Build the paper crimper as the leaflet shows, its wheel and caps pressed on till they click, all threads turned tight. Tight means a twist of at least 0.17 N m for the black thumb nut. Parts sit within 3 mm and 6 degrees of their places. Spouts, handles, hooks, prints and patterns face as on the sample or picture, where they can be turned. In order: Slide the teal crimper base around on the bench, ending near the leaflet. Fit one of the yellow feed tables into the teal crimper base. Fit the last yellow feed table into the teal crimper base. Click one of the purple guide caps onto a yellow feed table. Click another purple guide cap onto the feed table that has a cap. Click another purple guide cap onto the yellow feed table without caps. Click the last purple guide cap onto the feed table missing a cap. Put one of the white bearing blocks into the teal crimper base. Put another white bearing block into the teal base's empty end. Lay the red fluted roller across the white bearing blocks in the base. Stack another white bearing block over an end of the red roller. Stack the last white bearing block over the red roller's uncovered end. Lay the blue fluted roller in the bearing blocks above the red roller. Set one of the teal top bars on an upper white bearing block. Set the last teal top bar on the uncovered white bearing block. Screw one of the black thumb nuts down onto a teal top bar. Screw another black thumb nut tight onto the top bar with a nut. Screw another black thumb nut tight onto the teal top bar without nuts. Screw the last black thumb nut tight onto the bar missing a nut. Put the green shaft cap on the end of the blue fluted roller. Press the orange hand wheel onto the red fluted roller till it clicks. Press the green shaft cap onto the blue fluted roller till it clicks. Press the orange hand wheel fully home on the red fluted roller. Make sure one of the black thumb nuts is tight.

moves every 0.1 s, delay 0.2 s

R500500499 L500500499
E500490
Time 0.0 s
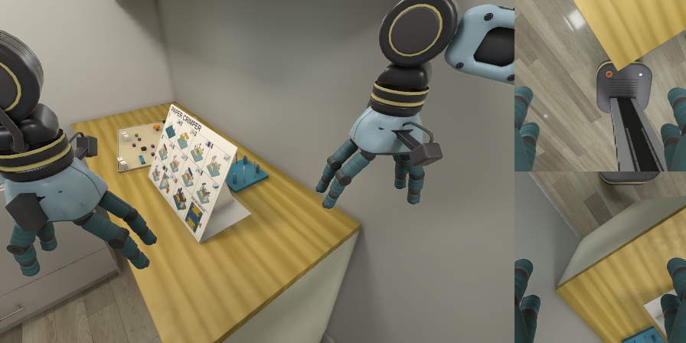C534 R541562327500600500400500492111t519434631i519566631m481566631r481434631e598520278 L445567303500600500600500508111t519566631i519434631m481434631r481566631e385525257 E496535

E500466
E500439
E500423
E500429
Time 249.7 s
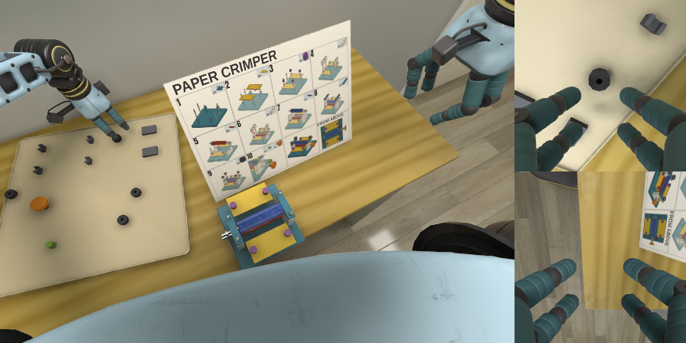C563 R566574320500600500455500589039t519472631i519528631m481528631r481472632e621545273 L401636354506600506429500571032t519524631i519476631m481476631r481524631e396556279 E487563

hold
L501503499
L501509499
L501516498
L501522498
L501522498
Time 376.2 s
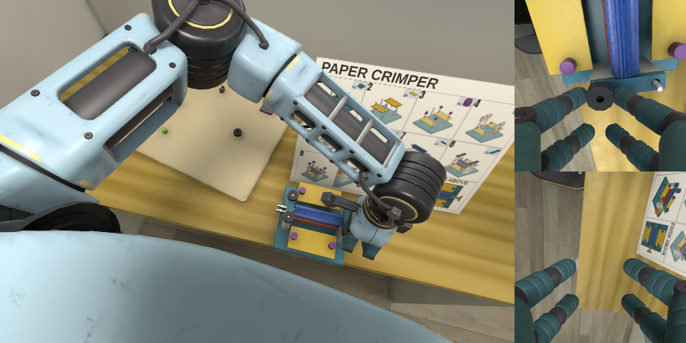C563 R601574272500600500509500600039t519472631i519528631m481528631r481472632e622545203 L548626280508600496545500590018t518517631i519483630m481490628r481510629e481545316 E519563

L487499495500580500500i500515495
L486499497500580500500
L486499500500580500500
L487500502500580500500
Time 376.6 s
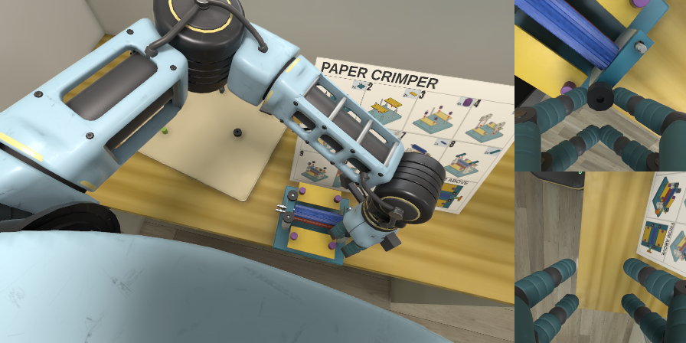C563 R601574272500600500509500600039t519472631i519528631m481528631r481472632e621545203 L546626278502600492595500530017t519517630i519483630m481493627r481506627e481547316 E519563

L488499505499580500500
L489499507499580500500
L491499509500580500500
L493500510500580500500
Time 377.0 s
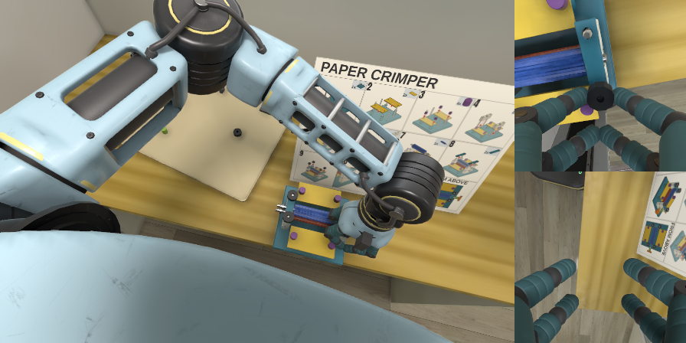C563 R601574272500600500509500600039t519472631i519528631m481528631r481472632e621545203 L542626278497600493590500457017t519517630i519483630m481493627r481506627e480548317 E519563

L495500511500581500500
L498499512500581500500
L500499511500580500500
L502499511500580500500
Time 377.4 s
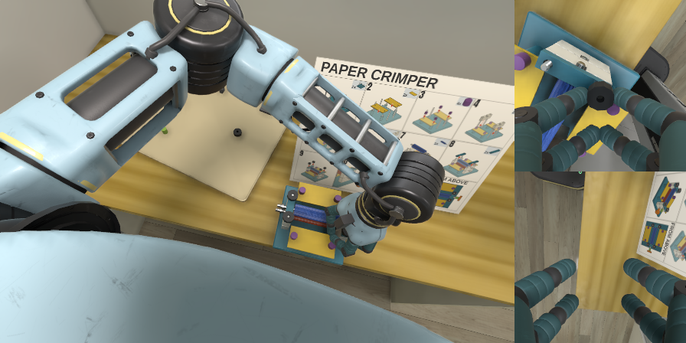C563 R601574272500600500509500600039t519472631i519528631m481528631r481472632e621545203 L540626281492600498527500404017t519517630i519483630m481493627r481506627e480548317 E519563

L504499509500576500500
L504499506500557500500
hold
hold
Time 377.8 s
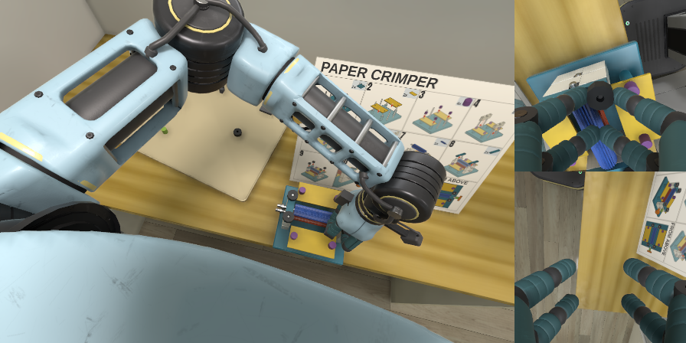C563 R601574272500600500509500600039t519472631i519528631m481528631r481472632e621545203 L541626284493600504445500416017t519517630i519483631m481493627r481506627e480547317 E519563

hold
hold
hold
L498499500500498500500t500492498i501512496m500504499r500496499
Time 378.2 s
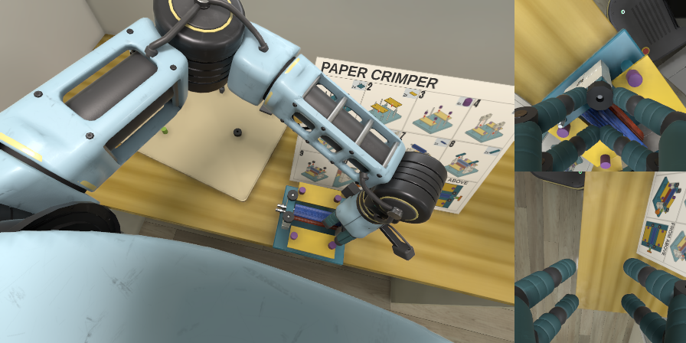C563 R601574272500600500509500600039t519472631i519528631m481528631r481472632e621545203 L542626286495600507418500443017t519516630i519483631m481493627r481506627e481547317 E519563

L497499500500493500500t500497500i500504499m500501500r500499500
L495499498500475500500t500501500i500499500m500499500r500501500
L494498495500455500500t500503500i500497500m500497500r500503500
L493498492500439500500t500504499i500496500m500495500r500505500
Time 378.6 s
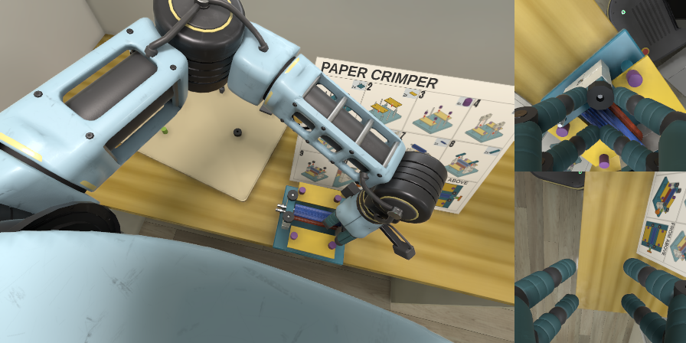C563 R601574272500600500509500600039t519472631i519528631m481528631r481472632e621545203 L542626286495600506420500440019t519517631i519482631m481493627r481506628e481547317 E519563

L494498490500431500500m500496500r500504500e500501500
L495499488500428500500i500499500e500501500
L498499488501426500500i500499500m500494502r500507502e501501499
L500500488501426500500t500501501m500492503r500509503e500502500
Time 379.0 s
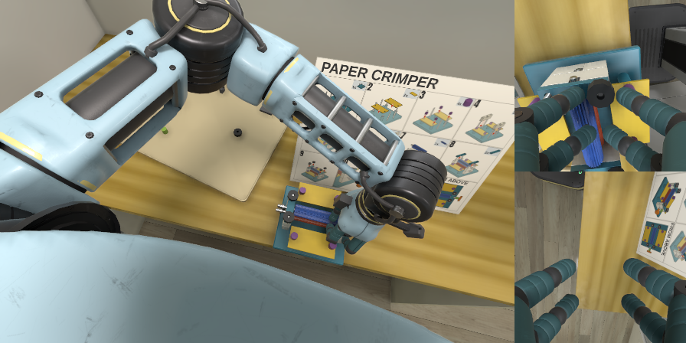C563 R601574272500600500509500600039t519472631i519528631m481528631r481472632e622545203 L540626283492600502469499405026t519521630i519478631m481489627r481511628e480547317 E519563

L502500489500426500500m500492503r500509503e500502500
L504500490500426500500m500493502r500507502
L505499491500426500500
L507499492500426500500
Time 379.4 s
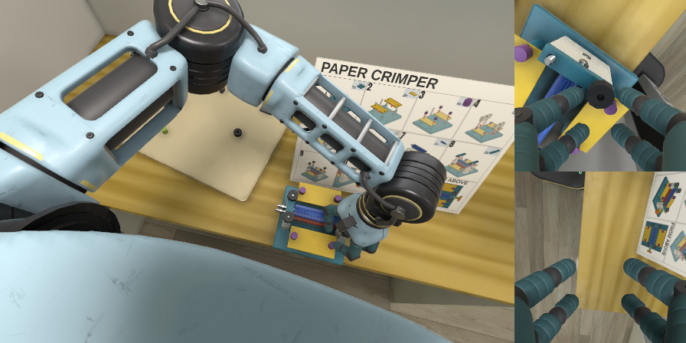C563 R601574272500600500509500600039t519472631i519528631m481528631r481472632e621545203 L540626280493600496545500411028t519522631i519478631m481481630r481519630e480547317 E519563

L508499494500426500500
L509500496500426500500
L509500498500426500500
L510500500500426500500
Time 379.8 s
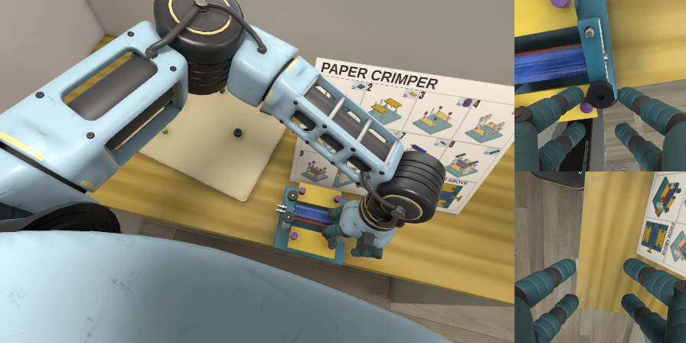C563 R601575272500600500509500600039t519472631i519528631m481528631r481472632e621545203 L543626278497600492592500460028t519522631i519478631m481478631r481522631e480548317 E519563

L509499502500426500500t500494500i500505500m500504500r500495500
L508500505500426500500
L507500506500430500500t500494500i500505500m500504500r500495500
L504501505500446500500t500499500i500501500m500501500r500499500
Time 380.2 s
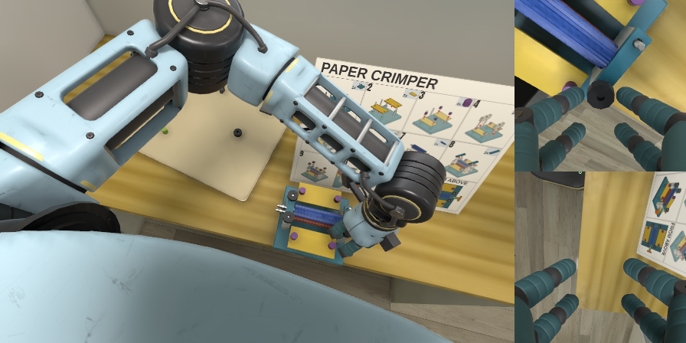C563 R601575272500600500509500600039t519472631i519528631m481528631r481472632e621545203 L546626278504600492589500546023t519520631i519480631m481480631r481520631e481547317 E519563

L501501503500470500500t500495498i500507498m500505498r500494498
L498500499500505500500t500491496i500513495m500511496r500489495
L495500495500537500500t500489495i500516493m500514494r500485494
L492500493500559500500t500490496m500511496r500489496
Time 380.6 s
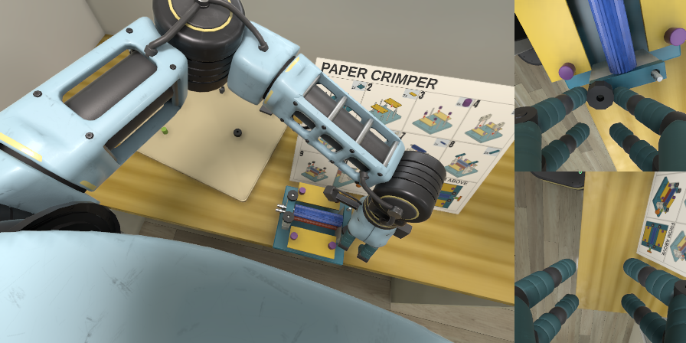C563 R601575272500600500509500600039t519472631i519528631m481528631r481472632e621545203 L548626279507600495554501584019t519518631i519482631m481482630r481517631e481546317 E519563

L489500493500570499500t500489497i500516494m500507498
L488499495500574499500
L487499497500575499500t500489496
L487499499500575500500
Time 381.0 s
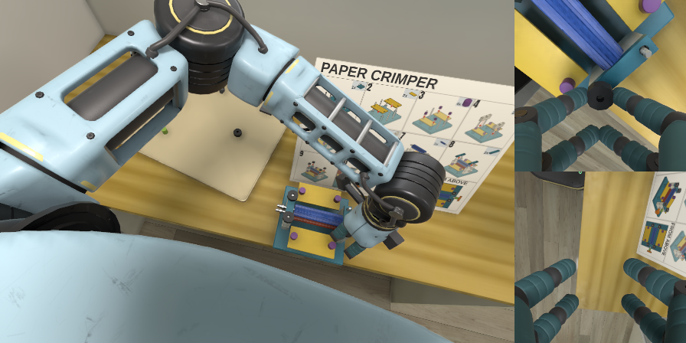C563 R601575272500600500509500600039t519472631i519528631m481528631r481472632e621545203 L547626278504600493586500550017t519516630i519483630m481493627r481506627e480547317 E519563

L487500501500575500500
L488500504500575500500t500490497i500514495m500503499r500497499
L489499506500575500500
L490499508500575500500t500489496i500515494m500504498r500496498
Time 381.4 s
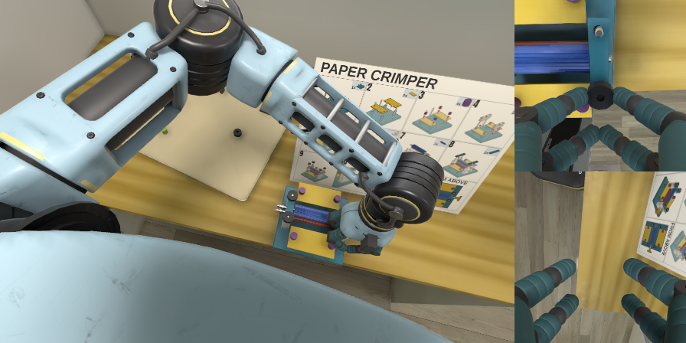C563 R601575272500600500509500600039t519472631i519528631m481528631r481472632e621545203 L543626278497600492593500464017t519517631i519483630m481493627r481506627e480548317 E519563

L492499509500575500500
L494500510500575500500t499490496i500514495m500503498r500497498
L497500511500576500500i500513495m500502499r500498499
L499499511500576500500i500514495r500497499
